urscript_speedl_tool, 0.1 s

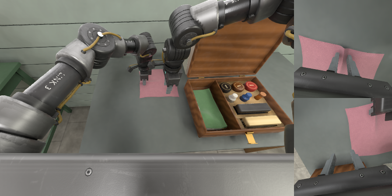R 101 436 345, 0 100 0, -9 0 100, 44. L -19 570 498, -1 100 0, -5 0 100, 23. Base. Head 0 57. Camera 584, 0 84 54, 100 0 0

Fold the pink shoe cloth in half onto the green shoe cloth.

speedl(in_tool([0.000, 0.000, 0.000, 0.00, 0.00, 0.00]), a=5) # right
rq_move(153) # right
speedl(in_tool([-0.004, -0.003, 0.000, 0.00, 0.00, 0.00]), a=5) # left
rq_move(202) # left
set_base([0.000, 0.000, 0.00])
set_head([0.00, 0.00])
